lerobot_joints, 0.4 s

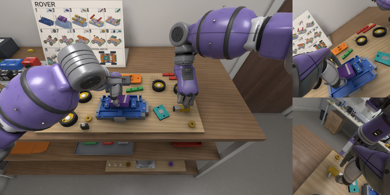R joints 124 22 -113 69 124 -100 -143, 489 -140 863, 1 0 -100, -100 -9 -1, 17, tips 15 24 124, 15 69 126, 6 44 74, -10 40 66. L joints 74 36 -47 125 36 -100 59, 480 97 887, -8 -5 -100, -100 3 8, 19, tips 14 -25 124, 16 -74 125, 6 -45 63, -10 -43 56. Torso joints 379. Base. Head 0 50. Camera 179 0 1254, 64 0 -77, 0 -100 0
{"right_j1.pos": 123.7, "right_j2.pos": 22.3, "right_j3.pos": -113.3, "right_j4.pos": 69.3, "right_j5.pos": 123.6, "right_j6.pos": -100.1, "right_j7.pos": -142.8, "right_grip.pos": 18, "right_thumb_x.pos": 14.8, "right_thumb_y.pos": 24.2, "right_thumb_z.pos": 124.1, "right_index_x.pos": 15.2, "right_index_y.pos": 69.2, "right_index_z.pos": 125.6, "right_middle_x.pos": 6.2, "right_middle_y.pos": 43.9, "right_middle_z.pos": 74.0, "right_ring_x.pos": -10.0, "right_ring_y.pos": 40.2, "right_ring_z.pos": 66.2, "left_j1.pos": 74.4, "left_j2.pos": 35.9, "left_j3.pos": -47.2, "left_j4.pos": 125.2, "left_j5.pos": 35.6, "left_j6.pos": -100.4, "left_j7.pos": 58.5, "left_grip.pos": 20, "left_thumb_x.pos": 13.7, "left_thumb_y.pos": -25.5, "left_thumb_z.pos": 124.0, "left_index_x.pos": 15.6, "left_index_y.pos": -74.0, "left_index_z.pos": 125.2, "left_middle_x.pos": 6.2, "left_middle_y.pos": -44.8, "left_middle_z.pos": 63.1, "left_ring_x.pos": -10.2, "left_ring_y.pos": -42.9, "left_ring_z.pos": 55.7, "t1.pos": 379.0, "forward.pos": 0.0, "left.pos": 0.0, "turn_left.pos": 0.0, "pan.pos": 0.1, "tilt.pos": 50.1}

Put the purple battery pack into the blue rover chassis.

{"right_j1.pos": 123.7, "right_j2.pos": 22.4, "right_j3.pos": -113.3, "right_j4.pos": 69.3, "right_j5.pos": 123.6, "right_j6.pos": -100.1, "right_j7.pos": -142.8, "right_grip.pos": 18, "right_thumb_x.pos": 14.7, "right_thumb_y.pos": 24.1, "right_thumb_z.pos": 124.2, "right_index_x.pos": 14.5, "right_index_y.pos": 69.4, "right_index_z.pos": 125.0, "right_middle_x.pos": 5.8, "right_middle_y.pos": 43.9, "right_middle_z.pos": 73.2, "right_ring_x.pos": -9.9, "right_ring_y.pos": 40.2, "right_ring_z.pos": 66.6, "left_j1.pos": 74.1, "left_j2.pos": 35.8, "left_j3.pos": -47.4, "left_j4.pos": 125.1, "left_j5.pos": 35.3, "left_j6.pos": -100.1, "left_j7.pos": 58.5, "left_grip.pos": 4, "left_thumb_x.pos": 15.9, "left_thumb_y.pos": -52.4, "left_thumb_z.pos": 115.1, "left_index_x.pos": 18.3, "left_index_y.pos": -46.1, "left_index_z.pos": 117.1, "left_middle_x.pos": 6.3, "left_middle_y.pos": -44.9, "left_middle_z.pos": 63.1, "left_ring_x.pos": -10.2, "left_ring_y.pos": -43.2, "left_ring_z.pos": 55.8, "t1.pos": 379.1, "forward.pos": -0.3, "left.pos": -0.2, "turn_left.pos": 0.0, "pan.pos": 0.1, "tilt.pos": 50.0}
